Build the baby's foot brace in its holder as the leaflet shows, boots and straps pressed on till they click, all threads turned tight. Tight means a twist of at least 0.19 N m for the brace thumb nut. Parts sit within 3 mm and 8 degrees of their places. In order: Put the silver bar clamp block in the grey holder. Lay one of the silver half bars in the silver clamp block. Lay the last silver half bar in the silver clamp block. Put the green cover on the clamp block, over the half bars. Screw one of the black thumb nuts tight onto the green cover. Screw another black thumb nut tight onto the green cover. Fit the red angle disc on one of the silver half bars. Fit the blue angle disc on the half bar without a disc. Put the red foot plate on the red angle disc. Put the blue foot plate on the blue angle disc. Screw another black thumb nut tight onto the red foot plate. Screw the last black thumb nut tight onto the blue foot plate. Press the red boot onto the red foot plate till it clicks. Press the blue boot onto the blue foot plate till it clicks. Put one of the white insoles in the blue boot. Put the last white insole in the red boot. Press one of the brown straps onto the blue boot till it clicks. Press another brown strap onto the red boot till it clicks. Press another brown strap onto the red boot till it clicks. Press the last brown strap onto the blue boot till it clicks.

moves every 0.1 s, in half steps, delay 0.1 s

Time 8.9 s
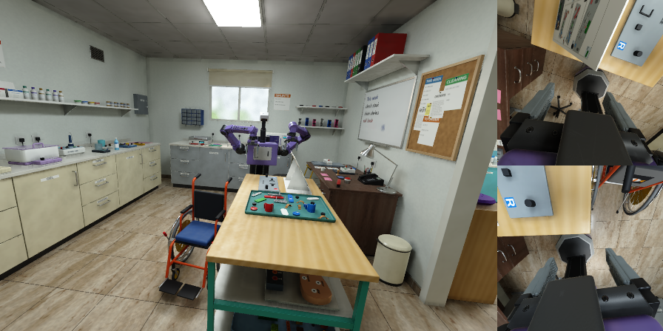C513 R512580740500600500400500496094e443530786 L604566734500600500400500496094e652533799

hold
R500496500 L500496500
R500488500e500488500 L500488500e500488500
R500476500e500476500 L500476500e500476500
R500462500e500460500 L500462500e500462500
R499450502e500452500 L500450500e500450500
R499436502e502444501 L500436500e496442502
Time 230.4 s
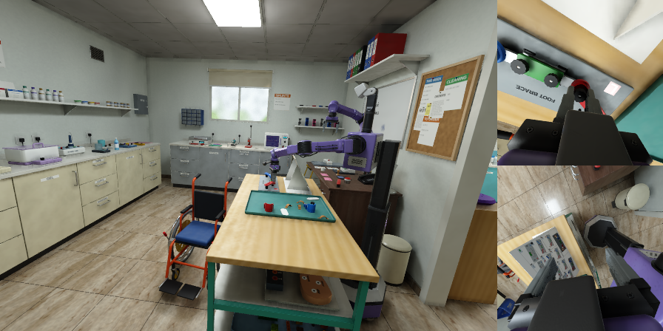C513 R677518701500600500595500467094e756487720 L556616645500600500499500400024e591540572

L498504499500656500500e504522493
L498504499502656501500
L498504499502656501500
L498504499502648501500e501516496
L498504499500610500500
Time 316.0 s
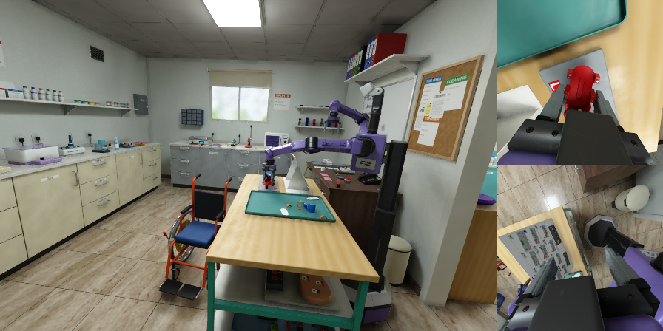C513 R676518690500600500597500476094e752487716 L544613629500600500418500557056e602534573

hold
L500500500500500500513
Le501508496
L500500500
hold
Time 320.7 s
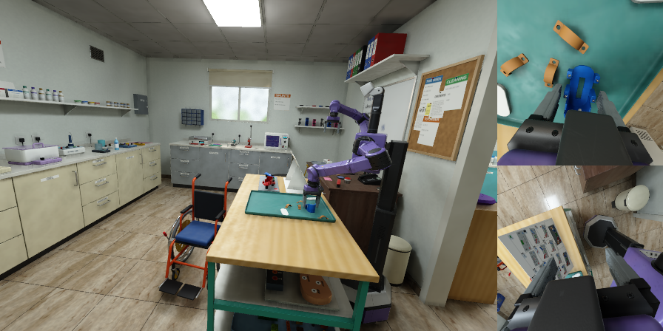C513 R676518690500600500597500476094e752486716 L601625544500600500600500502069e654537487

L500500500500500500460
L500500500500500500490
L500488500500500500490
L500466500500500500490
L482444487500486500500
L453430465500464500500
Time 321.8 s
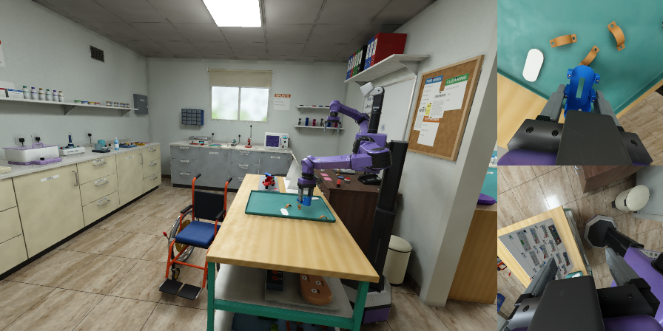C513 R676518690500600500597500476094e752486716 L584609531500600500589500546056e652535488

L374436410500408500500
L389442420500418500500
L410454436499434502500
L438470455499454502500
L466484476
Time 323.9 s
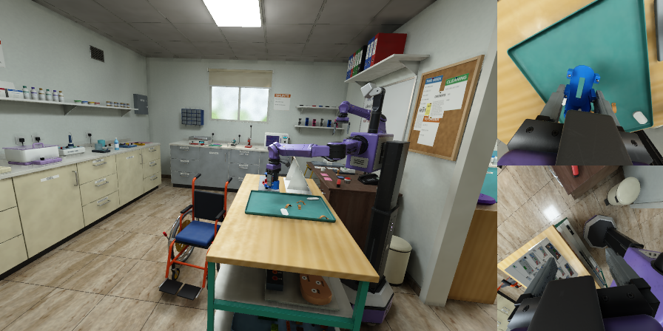C513 R703518699500600500587500450094e783486703 L541597561500600500567500574056e614533519

R503500500 L502500501 B500500417
R503500500 L502500501 B500500415
B500500414
B500500414
B500500416
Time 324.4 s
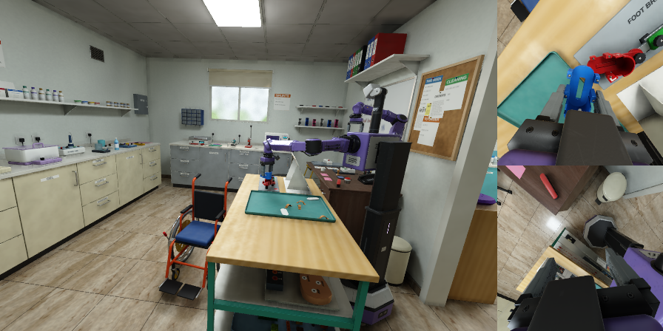C513 R734518701500600500568500427094e812487680 L539597616500600500586500551056e595533555

B500500420
B500500424
B500500429
B500500436
B500500443
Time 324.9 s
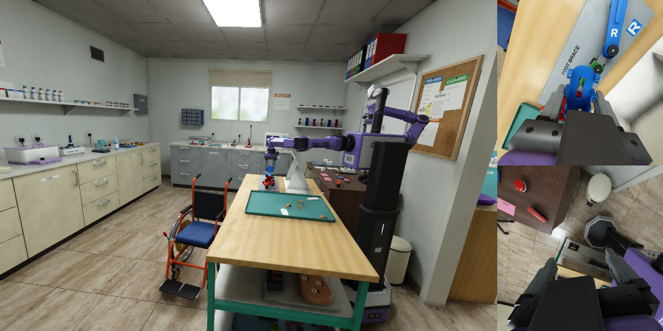C513 R762518693500600500545500411094e831487652 L551597667500600500597500525056e588533592

L498500499 B500500451
L497500497 B500500459
R497500500 B500500469
B500500478
L498500496 B500500488
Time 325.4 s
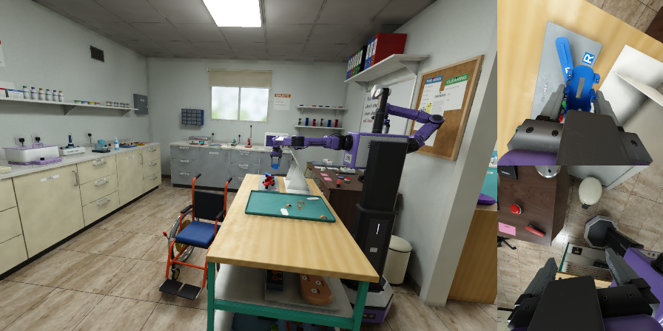C513 R777518685500600500529500404094e839487633 L565597694500600500600500509056e589533614

hold
hold
L498498499
R500500500
hold
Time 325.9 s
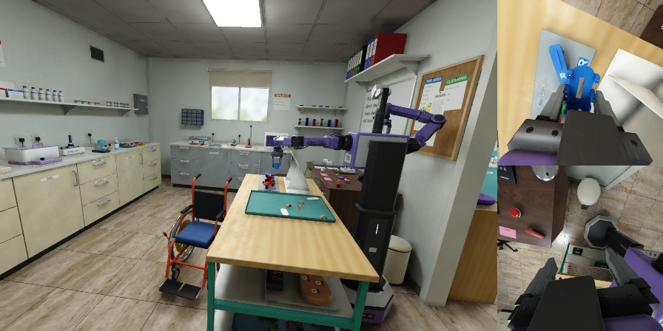C513 R779518684500600500527500404094e839486630 L567597697500600500600500506056e589533617

hold
hold
L484508507500490500500
L464520517500476500500
L436540529500458500500
L418554537500446500500
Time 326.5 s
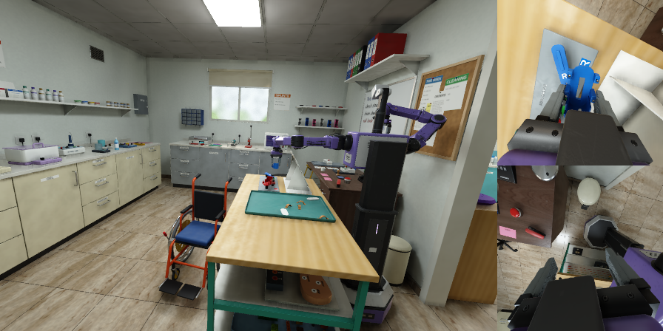C513 R779518684500600500527500404094e839486631 L565597698500600500599500511056e589533618

L420558534502448501500
L436550529500458503500
L460532516
hold
L493504502502496501500
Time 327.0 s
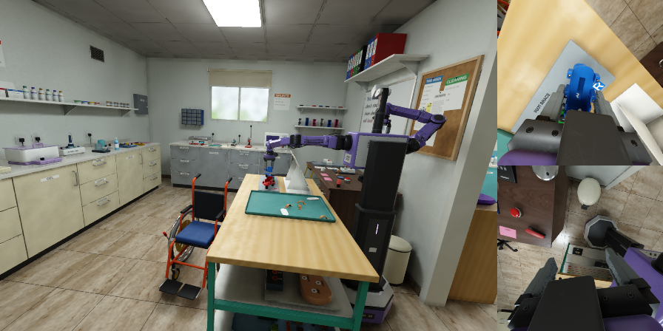C513 R779518684500600500527500404094e839486631 L551608704501600500591500541056e590533633

hold
hold
L500500500
L500502500
L502504501500498500500
L502512501
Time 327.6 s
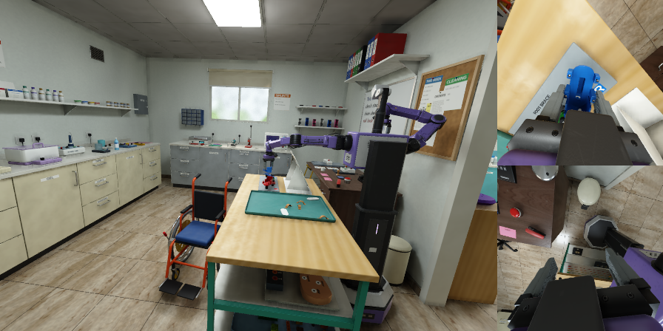C513 R779518684500600500527500404094e839486631 L550608704500600500591500541056e590533633

L502518501
L501524498
L500526500
L500522500
L500514500
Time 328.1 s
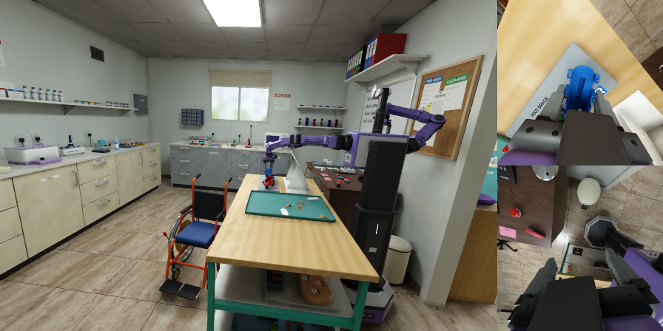C513 R779518684500600500527500404094e839486631 L550612705500600500591500542056e591533635

hold
hold
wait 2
L500510500
L500518500
L500524500
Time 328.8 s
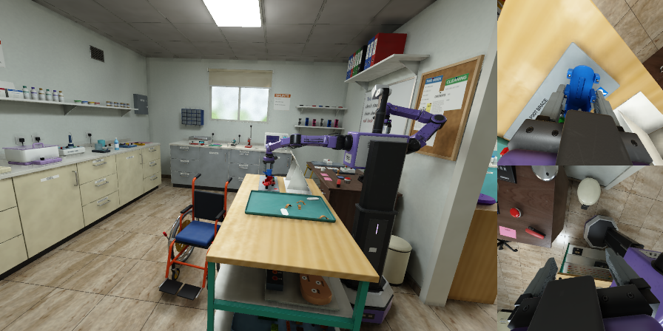C513 R779518684500600500527500404094e839486631 L550613705500600500591500542056e591533635

L500530500
L500532500
L500530500
hold
hold
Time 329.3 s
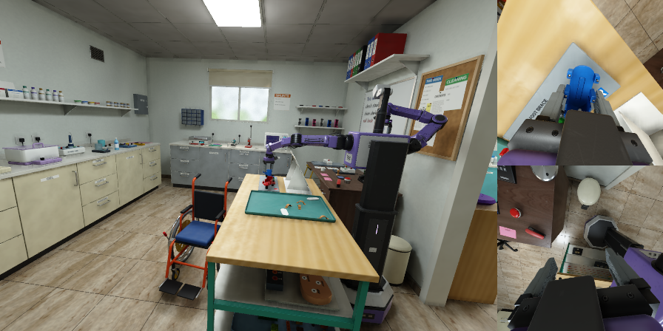C513 R780518683500600500527501404094e839486631 L550613704499600501591501542056e591533636

L500518500
L498508499
L500498500
L500492500
L500490500
hold
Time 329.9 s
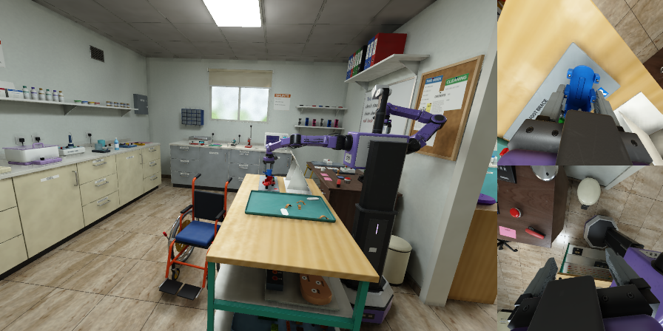C513 R779518684500600500527500404094e839487631 L550613705500600501591500542056e591533635

hold
hold
hold
hold
hold
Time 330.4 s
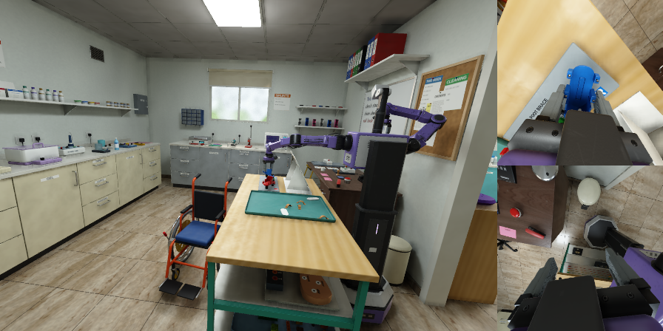C513 R779518684500600500527500404094e839486631 L550612704500600501591500542056e591533634

L503502500
L504506501499502502500
hold
L504504501
hold
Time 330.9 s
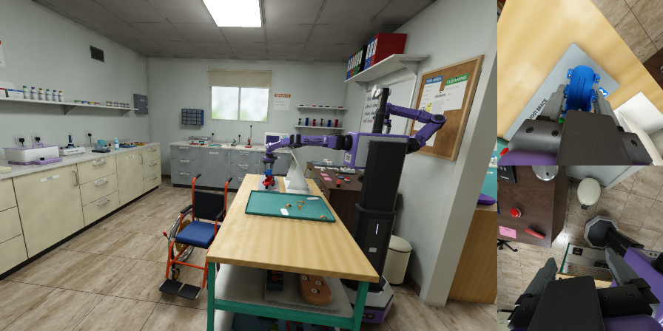C513 R779518684500600500527500404094e839486631 L550613705499600500591501542056e591533635

hold
L503500500500502497511
hold
hold
hold
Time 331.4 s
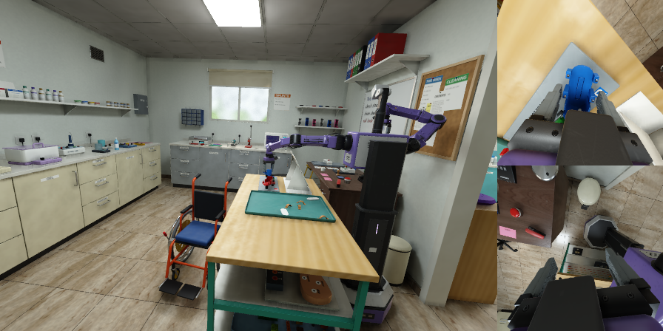C513 R779518684500600500527500404094e839486631 L551613705500600500591500542067e591533635

L500496500
L500476500
L500450500
L498432499
L500428497
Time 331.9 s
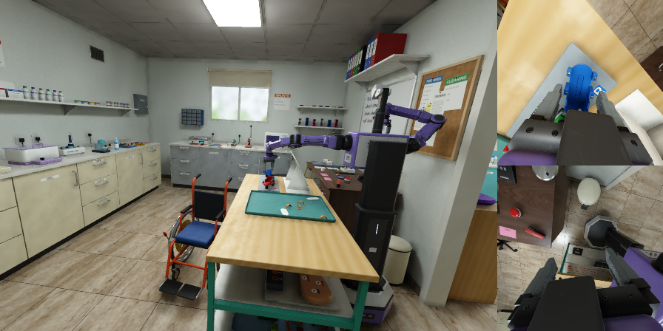C513 R779518684500600500527500404094e839486631 L551609705500600500591500541067e591533634

L500448497
hold
L500490500
hold
hold
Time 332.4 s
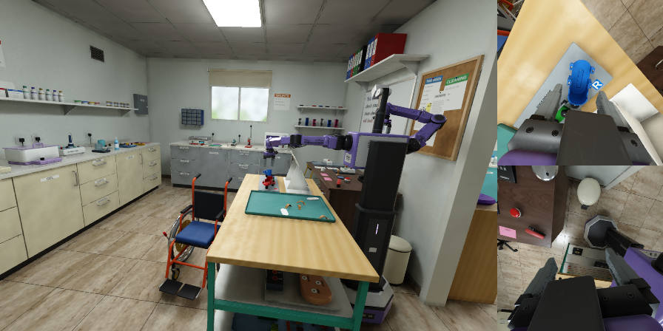C513 R779518684500600500527500404094e839486631 L551601705500600500591500541067e590532631

hold
B498500500
B492500499
B483500499
B474500499
B466500499
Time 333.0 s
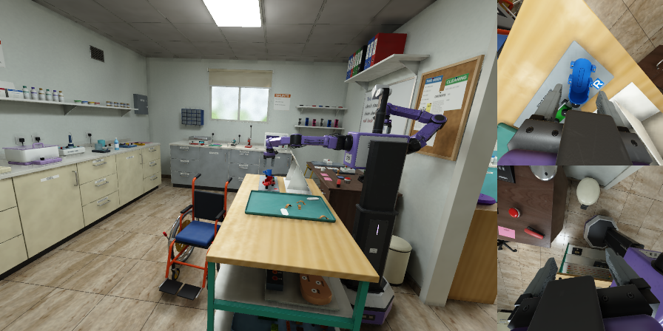C513 R779519681500600500527500404094e839486624 L551601701500600500591500541067e590532626

B457500498
B450500497
B443500497
B438500496
B433500496
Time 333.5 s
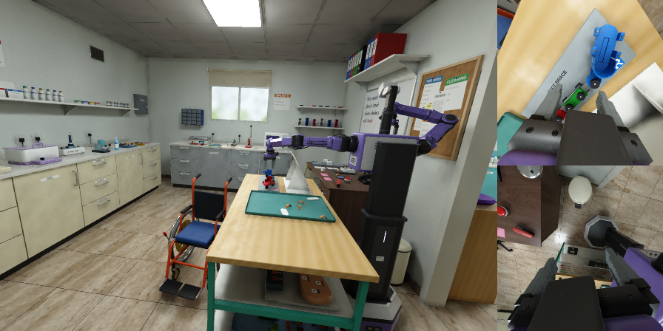C513 R777518658500600500527500404094e837486604 L550601680500600500591500541067e588532607

B430500496
B427500496
B426501496
B426501496
B428500497
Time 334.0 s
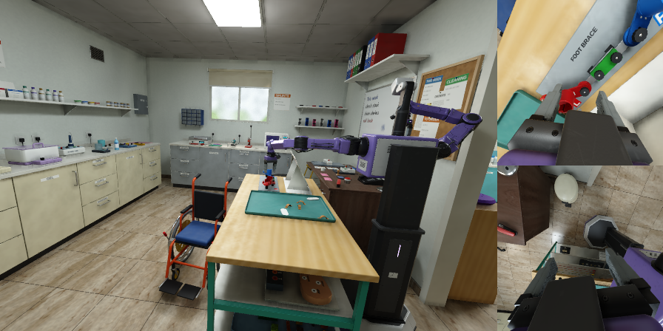C513 R775518621500600500525500403094e834486566 L548601646500600500592500539067e586532572

B430500498
B433500497
B438500496
B444500497
B450500497
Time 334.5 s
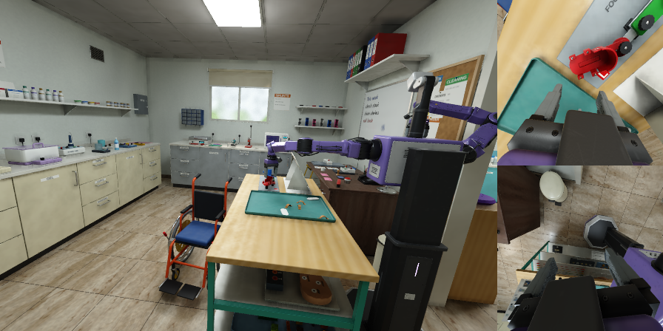C513 R772518582500600500524500403094e831486524 L545601610500600501592499538067e582532533

B457500498
B466500498
B475500498
B484500499
B492500500
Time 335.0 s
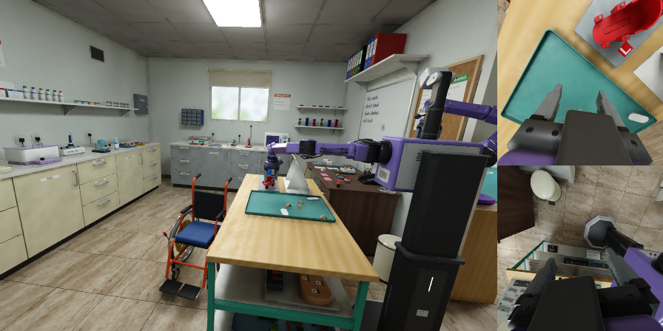C513 R771518563500600501523501403094e829486508 L544601593500600501593499538067e580532519

hold
hold
hold
hold
hold
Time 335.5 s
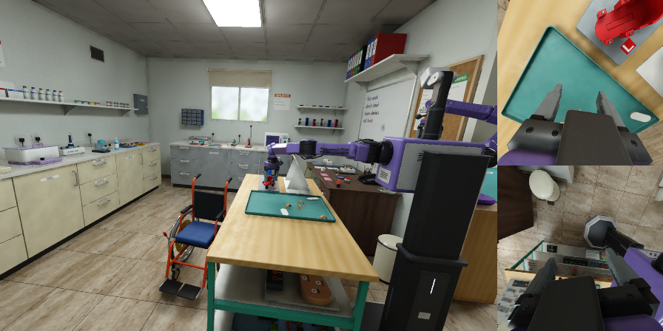C513 R771518562500600500523500403094e829486506 L544601592500600500593500537067e580532517

L521504497500488500482
L545510497500474500500
L582520494500454500500
L611530490500436500500
L635536484498422499500
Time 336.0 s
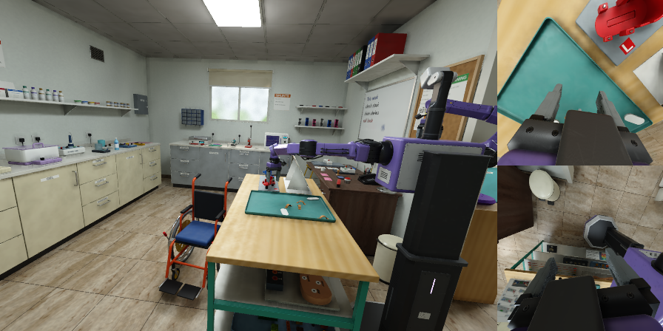C513 R771518562500600500523500403094e829486506 L549603592500600500588500548067e580533514

L649540483500412497500
L656540484500408497500
L658540485500408497500
L659540484500408497500
L659538484500408497500
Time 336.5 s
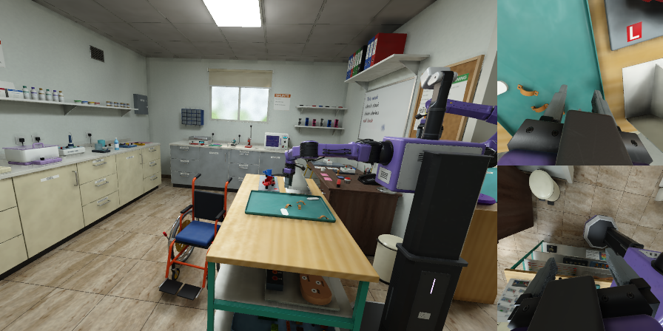C513 R771518562500600500523500403094e829486506 L580611589499600500542500591049e579534508

L656538484500410497500
L648536485500414497500
L621528488500428497500
L591520489501446498500
L555510494501468498500
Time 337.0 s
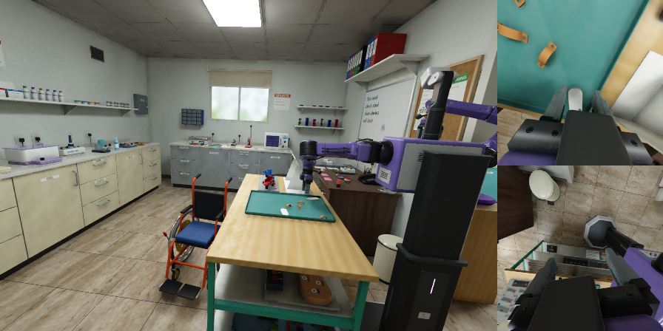C513 R771518562500600500523500403094e829486506 L608618586500600500487500599049e579534513

hold
L510502498
hold
hold
hold
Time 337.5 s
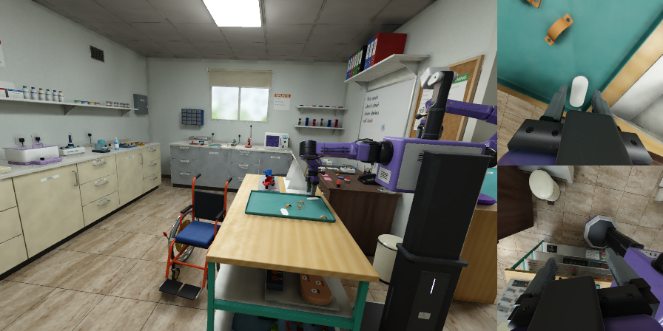C513 R771518562500600500523500403094e829486506 L613619585501600501477499597049e580534514

L500520500
L502542501499500502500
L502558501
L502560501
L500544500
hold
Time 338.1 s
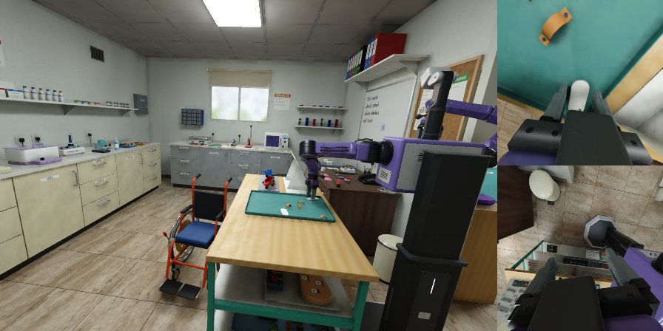C513 R771518562500600500523500403094e829486506 L614627585500600500477500597049e580534519

hold
hold
hold
hold
L500500500500500500460
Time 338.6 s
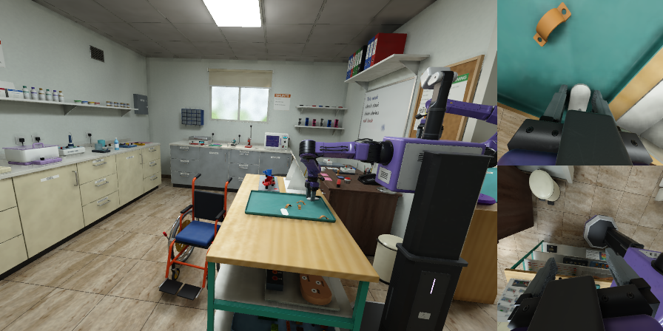C513 R771518562500600500523500403094e829486506 L614629585500600500477500597049e581534519

L500500500500500500460
L500500500500500500460
L500500500500500500490
L500488500500500500490
L500472500500500500490
L483452498500508500500
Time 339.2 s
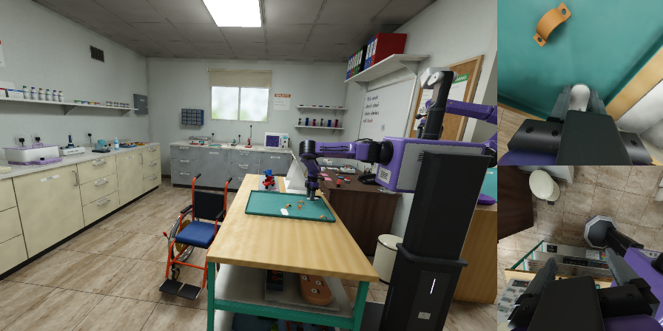C513 R771518562500600500523500403094e829486506 L614629585500600500477500597036e581534519

L449442495500524500500
L410440494500544500500
L379446491500558500500
L360456491500568500500
L352462488500572500500
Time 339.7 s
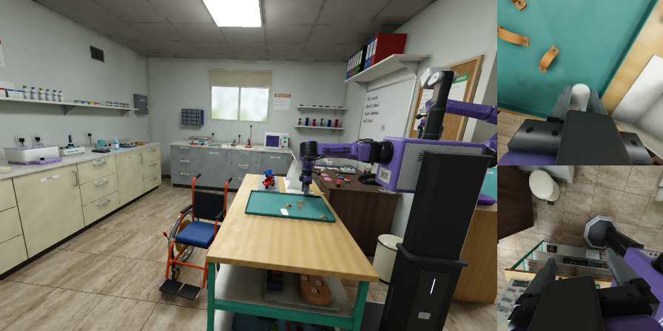C513 R771518562500600500523500403094e829486506 L600618584500600501500499600036e579534510

L350464490499574502500e497494466
L349466489499574502500e500496479
L349464489499574502500
L349464489500574500500
L348462490502574501500
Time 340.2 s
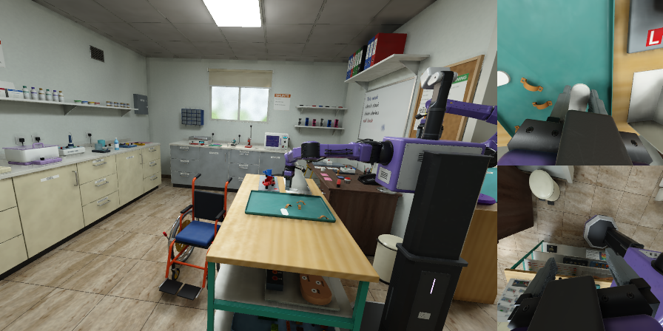C513 R771518562500600500523500403094e829487506 L567610582501600500552500585036e579534502

L349462489502574501500
L350462490500574503500
L357462491500572503500
L375468492500562503500
L402476495500550503500
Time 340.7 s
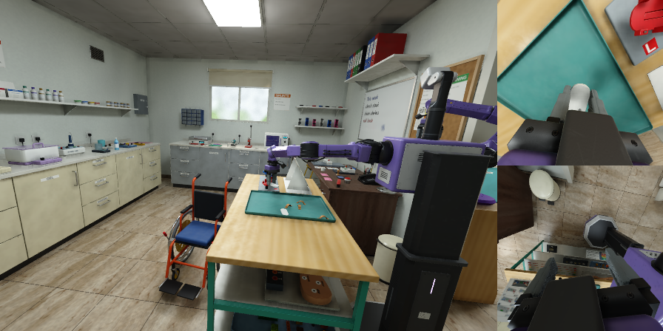C513 R771518562500600500523500403094e829487506 L541603581501600500584499555036e579534506

L434484496500534503500
L464490498
L484494500
hold
hold
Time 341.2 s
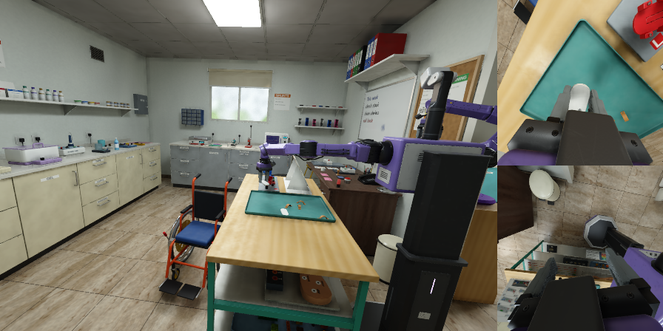C513 R771518562500600500523500403094e829486506 L530601580500600500593500538036e579533513

hold
hold
B504500500
B510500500
B518500500
B525500501
